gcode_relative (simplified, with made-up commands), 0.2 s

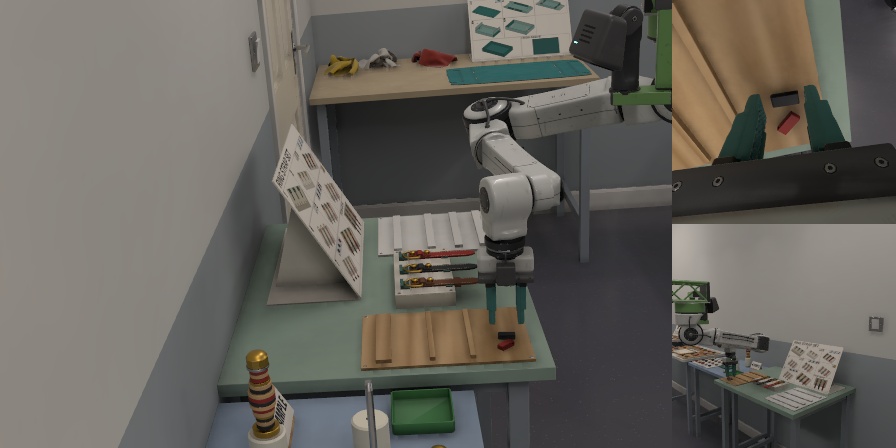R 636 300 41, 0 0 -100, -99 -12 0, 39. Base. Camera 489 1775 805, 27 -89 -36, -96 -26 -9

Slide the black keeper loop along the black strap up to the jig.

G4 P0
